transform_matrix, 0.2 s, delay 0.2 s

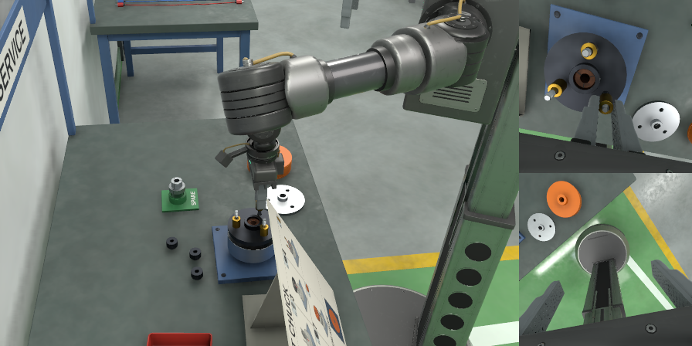R 300 -100 410, 0 0 -100, 0 -100 0, 110. L 388 312 129, -1 0 -100, 43 -90 0, 17. Base. Camera 130 1256 957, 21 -76 -61, -96 -29 3
right matrix: 1.000 0.000 -0.001 0.300 0.000 -1.000 -0.001 -0.100 -0.001 0.001 -1.000 0.410; gripper: 0.110
left matrix: 0.903 0.430 -0.007 0.388 0.430 -0.903 -0.001 0.312 -0.007 -0.003 -1.000 0.129; gripper: 0.017
base: 0.000 0.000 0.000

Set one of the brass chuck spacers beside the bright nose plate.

right matrix: 1.000 0.000 -0.001 0.300 0.000 -1.000 0.000 -0.101 -0.001 0.000 -1.000 0.410
left matrix: 0.903 0.430 -0.003 0.399 0.430 -0.903 -0.001 0.292 -0.003 0.000 -1.000 0.178; gripper: 0.000
